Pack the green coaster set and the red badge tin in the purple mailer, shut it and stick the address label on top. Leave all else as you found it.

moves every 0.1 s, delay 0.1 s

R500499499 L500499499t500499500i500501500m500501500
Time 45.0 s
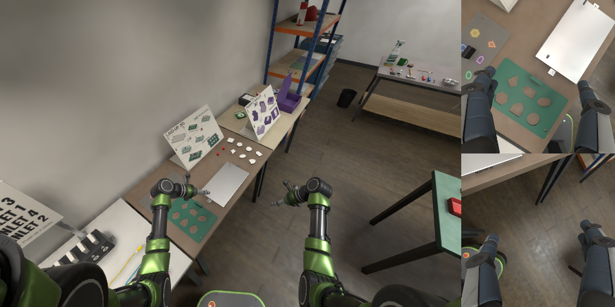C547 R570706366496585552584475548126t500425646i512574647m488574647e563658263 L452709374506587548600498491126t500575645i512426647m488426647e444659263 E504548

L496491498502500500500t500491500i500509500m500509500
L491477497504500500500t500488500i500512500m500512500
L483459495510501499500t500489500i500511500m500511500
L477444493516502498500t500489500i500511500m500511500
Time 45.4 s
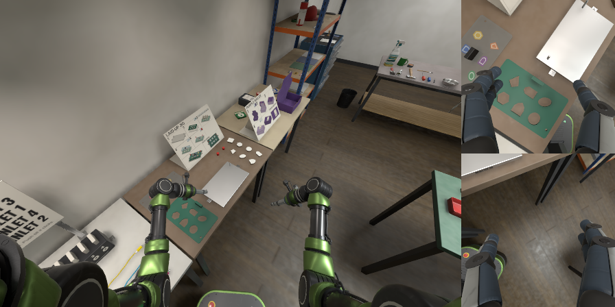C547 R570706366496585552584475548126t500425646i512574647m488574647e563658263 L451705374506586550600498491112t500565646i512436647m488436647e444659262 E504548

L472434492522502498500t500489500i500511500m500511500
L470429491526502498500t500489500i500511500m500511500
L469427491527502498500t500490500i500510500m500510500
L469426492527502498500t500491500
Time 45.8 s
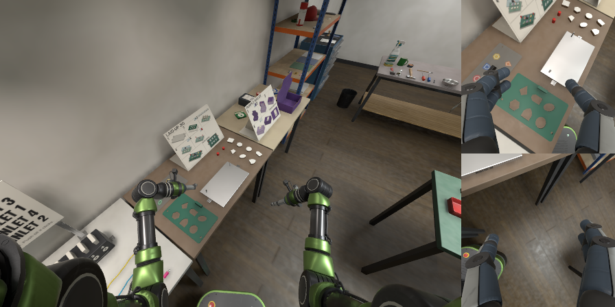C547 R570706366496585552584475548126t500425646i512574647m488574647e563658263 L442685372509573568599498488086t500552646i512449647m488449647e444660256 E504548

L470429493524502498500t500498500i500502500m500502500
L472435493520502499500t500492500i500507500m500507500
L479450495513502499500t500481498i500516499m500516499
L487469496508501500500t500494500i500504500m500504500
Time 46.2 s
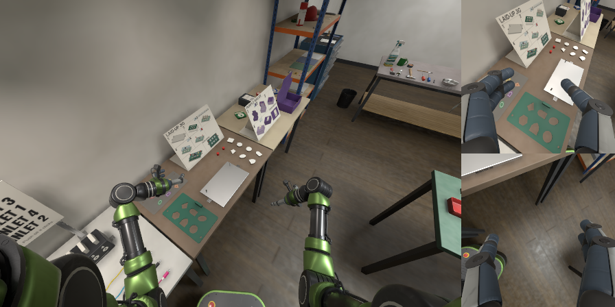C547 R570706367496585552584475548126t500425646i512574647m488574647e563658263 L433664371512554583599500486071t500544646i512456647m488456647e445660252 E504548

L494485498t500507500i500495500m500495500
hold
hold
hold
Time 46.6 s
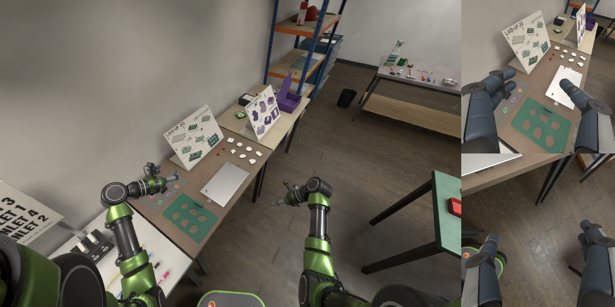C547 R570706366496585552584475548126t500425646i512574647m488574647e563657263 L431658370513550586599500485073t500545646i512456647m488456647e444660253 E504548

hold
hold
hold
L500499498
hold
hold
L500499498
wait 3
B502499500
B506497499
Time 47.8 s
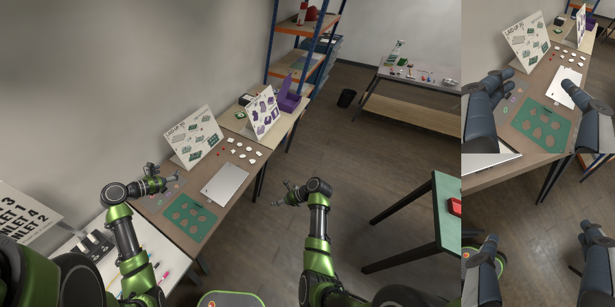C547 R570706366496585552584475548126t500425646i512574647m488574647e563658263 L431658370513550586599500485075t500547646i512454647m488454647e444660253 E504548

B510494498
B515492497
B519490496
B523488495
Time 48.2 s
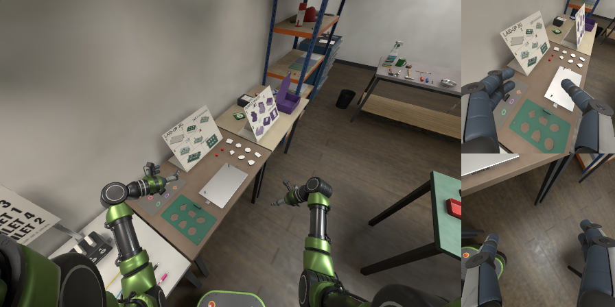C547 R570706367496585552584475548126t500425646i512574647m488574647e564657264 L431658371513550586599500485075t500547646i512454647m488454647e445660254 E504548

B526486495
B530484494
B534482493
B537480492
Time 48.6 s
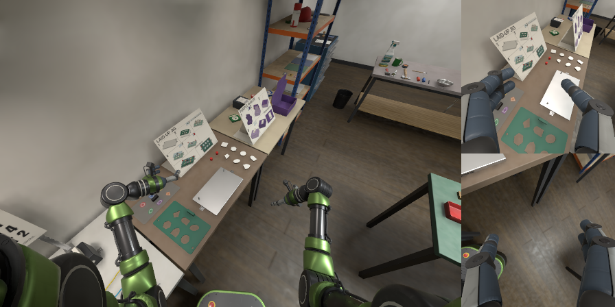C547 R570706367496585552584475548126t500425646i512574647m488574647e563657264 L431658370513550586599500485075t500547646i512454647m488454647e444660253 E504548

B540478492
B544476492
B547474491
B550473490
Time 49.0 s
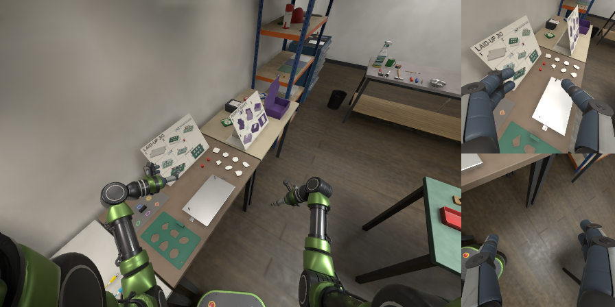C547 R570706367496585552584475548126t500425646i512574647m488574647e563657264 L431658370513550586599500485075t500547646i512454647m488454647e445660253 E504548

B552471489
B555470489
B557469489
B559468488
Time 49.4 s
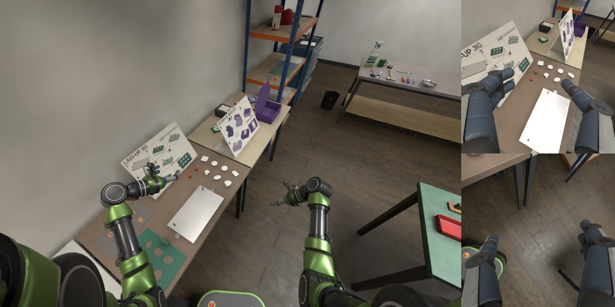C547 R570706367496585552584475548126t500425646i512574647m488574647e563657263 L431658370513550586599500485075t500547646i512454647m488454647e444660253 E504548

B561467488
B562466487
B563466487
B564465487
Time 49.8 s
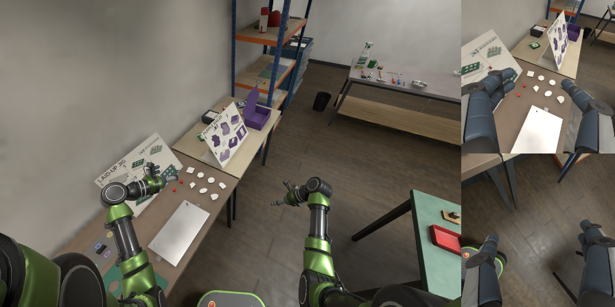C547 R570706367496585552584475548126t500425646i512574647m488574647e563657263 L431658370513550586599500485075t500547646i512454647m488454647e444660253 E504548

B565464487
B566464487
B566464487
B566464487
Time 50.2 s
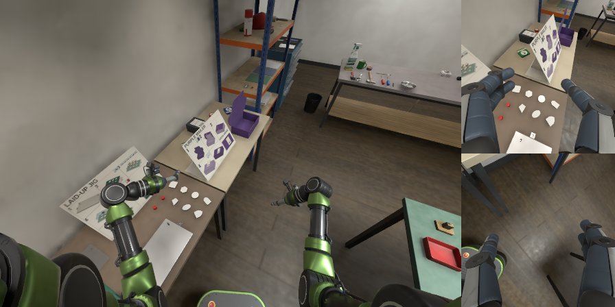C547 R570706366496585552584475548126t500425646i512574647m488574647e563658263 L431658370513550586599500485075t500547646i512454647m488454647e444660253 E504548

B565464487
B564465487
B563465487
B563465487
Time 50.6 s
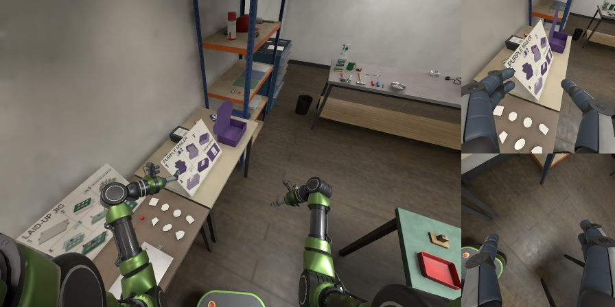C547 R570706366496585552584475548126t500425646i512574647m488574647e563657263 L431658370513550586599500485075t500547646i512454647m488454647e444660252 E504548

B562466488
B560468488
B558469488
B556470489
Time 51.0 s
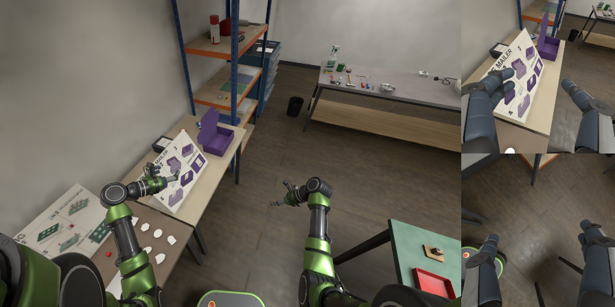C547 R570706366495585552584475548126t500425646i512574647m488574647e562658263 L431658370513550586599500485075t500547646i512454647m488454647e444660252 E504548

B553471489
B550472490
B548474490
B545475491
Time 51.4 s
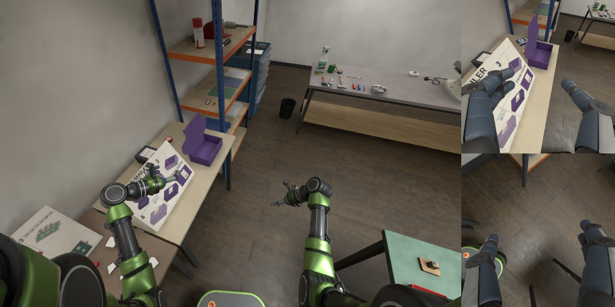C547 R570706366496585552584475548126t500425646i512574647m488574647e563658262 L431658369513550586599500485075t500547646i512454647m488454647e444660252 E504548

B542477491
B539479492
B536481493
B532483494
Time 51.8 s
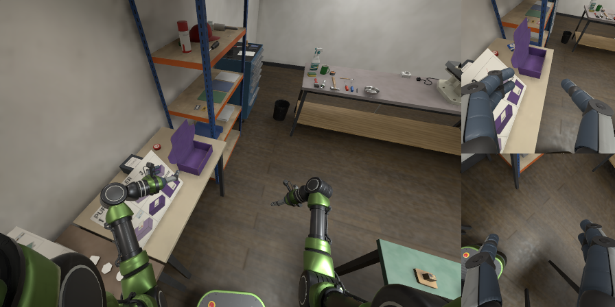C547 R570706366495585552584475548126t500425646i512574647m488574647e562658262 L431658370512550586599500485075t500547646i512454647m488454647e444660252 E504548

B528485495
B524487495
B520489496
B516491497
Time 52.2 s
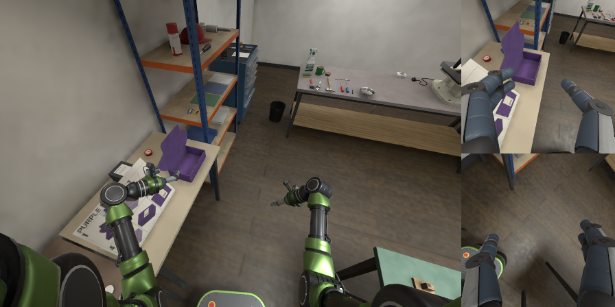C548 R570706366495585552584475548126t500425646i512574647m488574647e562658262 L431658369513550586599500485075t500547646i512454647m488454647e444660252 E504548

B512494498
B507496498
B503498499
B503499501
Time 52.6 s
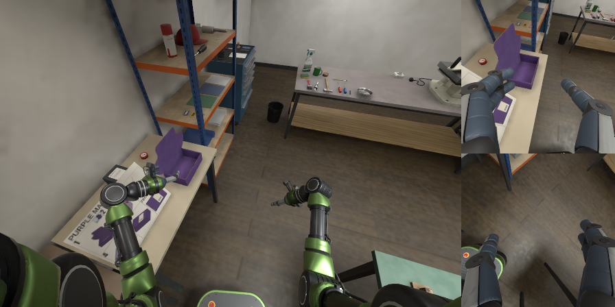C548 R570706366495585552584475548126t500425646i512574647m488574647e562658262 L431658369512550586599500485075t500547646i512454647m488454647e444660252 E504548

B506500502
B512501504
B518501506
B524500508
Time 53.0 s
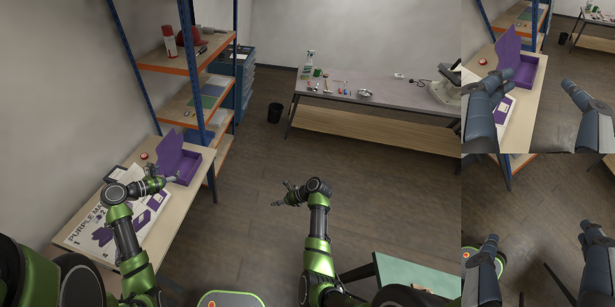C547 R570705367496585552584475548126t500425646i512574647m488574647e563658265 L431658371513550586599500485075t500547646i512454647m488454647e444660254 E504548

B528500510
B533501512
B538501513
B542501514
